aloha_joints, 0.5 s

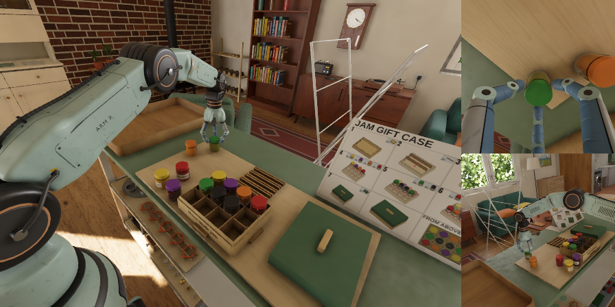R joints -20 55 51 -3 67 -84, 618 226 79, -1 -1 -100, -26 97 0, 53, tips 0 -34 147, 30 18 147, -30 17 147. Torso joints 283. Base. Camera 60 -373 533, 62 56 -55, 68 -73 4
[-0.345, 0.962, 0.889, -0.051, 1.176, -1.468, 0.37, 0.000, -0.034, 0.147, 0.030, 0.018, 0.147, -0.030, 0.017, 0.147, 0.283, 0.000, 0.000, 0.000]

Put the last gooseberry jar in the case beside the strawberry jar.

[-0.344, 0.969, 0.903, -0.051, 1.154, -1.468, 0.18, 0.000, -0.006, 0.136, -0.003, -0.002, 0.131, 0.003, -0.001, 0.130, 0.283, 0.000, 0.000, 0.000]
